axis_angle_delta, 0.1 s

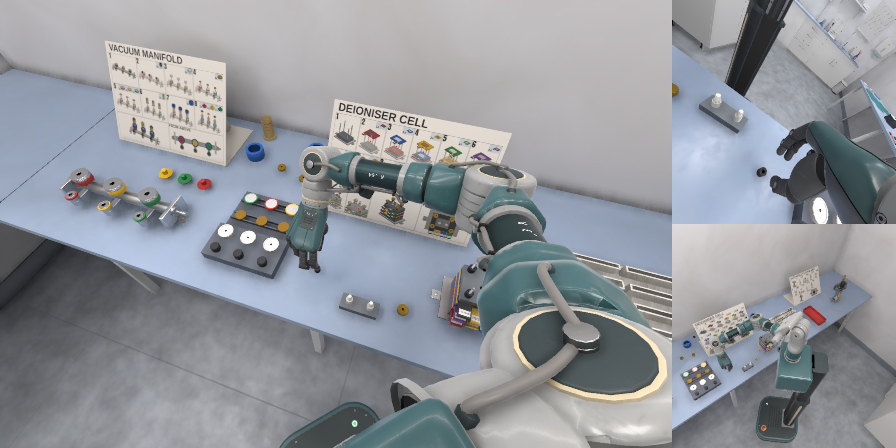R 456 -153 80, 1 0 -100, -69 72 -1, 30, tips 15 25 125, 24 69 126, 7 69 125, -10 40 66, -21 39 59. Base. Head -27 55. Camera 118 -37 718, 51 -26 -82, -45 -89 0

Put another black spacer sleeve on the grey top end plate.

position: 0.0 0.0 -2.3; rotation: -0.82 -0.52 -0.26 0.2; gripper: 3.0; thumb: 0.0 0.0 0.0; index: 0.0 0.0 0.0; middle: 0.0 0.0 0.0; ring: 0.0 0.0 0.0; little: 0.0 0.0 0.0
base: 0.0 0.0 0.0
